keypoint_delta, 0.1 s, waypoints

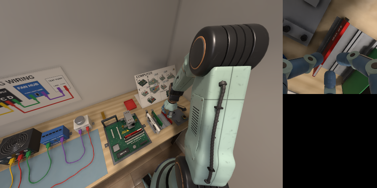R 203 618 411, 0 100 0, -88 0 -48, 23, tips 0 -20 146, 17 10 146, -17 10 146. Base. Camera 697, 0 70 71, 100 0 0

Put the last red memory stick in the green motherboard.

R500500500499500499499500500t500501500i499501500m500500500 B499500500
